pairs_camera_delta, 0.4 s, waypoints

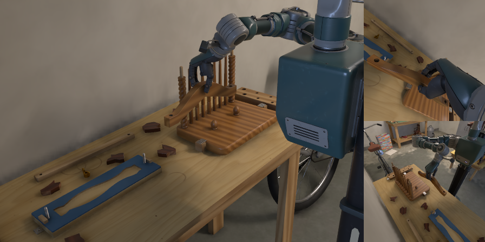R 63 -106 1291, 4 89 46, -73 -29 62, 18, tips 15 29 124, 24 62 125, 6 62 125, -10 40 59, -21 38 54. Base. Camera 1558, -5 -89 -46

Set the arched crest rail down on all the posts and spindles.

position x=+32 y=-117 z=+88 rotation rx=-0.1 ry=+0.0 rz=-0.1 grip=-15 thumb thumb_x=+3 thumb_y=+28 thumb_z=-10 index index_x=-2 index_y=-14 index_z=-5 middle middle_x=+0 middle_y=-14 middle_z=-6 ring ring_x=+0 ring_y=+0 ring_z=-1 little little_x=+1 little_y=+0 little_z=+0 | base forward=+0 left=+0 turn_left=+0.0
